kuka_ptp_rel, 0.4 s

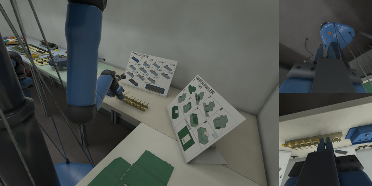R joints 1 -26 123 -16 -69 -149, 375 -276 52, 46 -26 -85, 50 87 0, 8. L joints 2 -42 143 0 -101 -2, 185 220 89, 0 0 -100, 0 -100 0, 17. Torso joints 719. Base. Camera -417 -417 547, 87 2 -49, 7 -99 9

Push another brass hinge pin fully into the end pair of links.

R: PTP_REL {A1 -17.54, A2 3.86, A3 0.30, A4 -7.10, A5 -9.77, A6 15.48}
R: GRIP(0.2)
L: PTP_REL {A1 0.06, A2 0.07, A3 -0.04, A4 0.01, A5 -0.06, A6 -0.06}
